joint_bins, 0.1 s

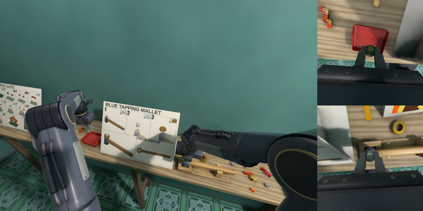R joints -44 35 -15 107 -27 38 49, 446 -20 90, 26 0 -96, 1 -100 0, 19. L joints 25 37 -19 61 -5 71 -38, 477 555 100, 0 0 -100, 0 -100 0, 19. Torso joints 452. Base. Camera 57 23 680, 78 20 -60, 25 -97 0

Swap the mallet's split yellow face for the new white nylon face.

128 128 128 128 128 128 128 92 128 128 128 128 128 128 128 1 128 128 128 128
